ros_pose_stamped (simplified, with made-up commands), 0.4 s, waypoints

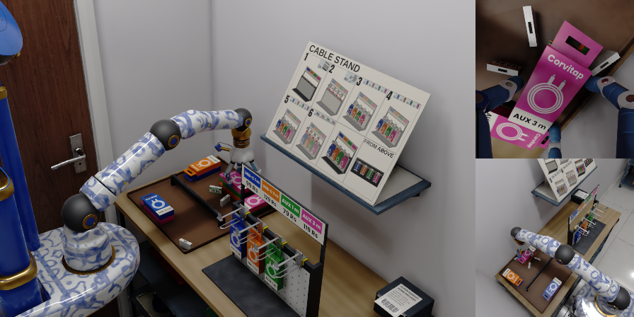R 687 48 70, 1 -1 -100, 100 1 1, 88, tips 0 -53 147, 44 26 147, -45 26 147. Base. Camera -404 -1342 1290, 51 67 -54, 79 -61 0
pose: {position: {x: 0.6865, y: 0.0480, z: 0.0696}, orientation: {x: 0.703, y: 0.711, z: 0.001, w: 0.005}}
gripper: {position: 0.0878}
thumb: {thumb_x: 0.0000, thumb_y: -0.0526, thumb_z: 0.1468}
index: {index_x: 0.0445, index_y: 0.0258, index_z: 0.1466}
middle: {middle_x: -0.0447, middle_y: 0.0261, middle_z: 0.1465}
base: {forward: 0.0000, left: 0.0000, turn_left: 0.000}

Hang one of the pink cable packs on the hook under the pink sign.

pose: {position: {x: 0.6872, y: 0.0480, z: 0.0652}, orientation: {x: 0.703, y: 0.711, z: 0.002, w: 0.006}}
gripper: {position: 0.0837}
thumb: {thumb_x: 0.0000, thumb_y: -0.0489, thumb_z: 0.1468}
index: {index_x: 0.0403, index_y: 0.0231, index_z: 0.1466}
middle: {middle_x: -0.0404, middle_y: 0.0234, middle_z: 0.1466}
